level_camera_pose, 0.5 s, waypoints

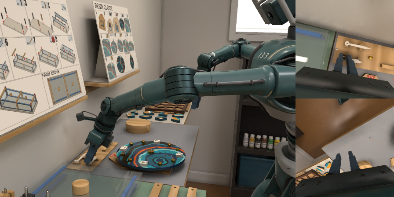R 222 343 1373, -16 98 10, -51 0 -86, 24. L -193 449 1008, -40 91 9, 23 0 97, 13. Base. Camera 482, 1 22 97, 100 -2 0
R556586593484598510449500414024 L452612502460591509523500597013 B500500500

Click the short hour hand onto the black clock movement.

L481602509460592493481500598000
